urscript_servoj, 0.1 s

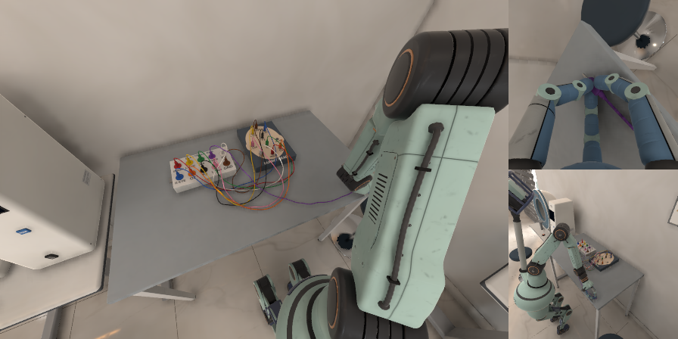R joints 39 25 136 -131 32 -6, 247 -393 15, 9 -70 -71, -10 70 -71, 5, tips 0 -9 145, 11 3 146, -12 3 146. Torso joints 208. Base. Head -22 52. Camera 46 182 629, 57 -23 -79, -37 -93 0
servoj([0.6889, 0.4380, 2.3706, -2.2946, 0.5671, -0.1049])
rq_move(245)
set_thumb([0.000, -0.009, 0.145])
set_index([0.011, 0.003, 0.146])
set_middle([-0.012, 0.003, 0.146])
set_torso([0.208])
set_base([0.000, 0.000, 0.0000])
set_head([-0.3823, 0.9084])

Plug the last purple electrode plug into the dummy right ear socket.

servoj([0.6906, 0.4213, 2.3716, -2.2755, 0.5545, -0.1277])
rq_move(255)
set_thumb([0.000, 0.004, 0.138])
set_index([-0.009, -0.005, 0.134])
set_middle([0.009, -0.005, 0.134])
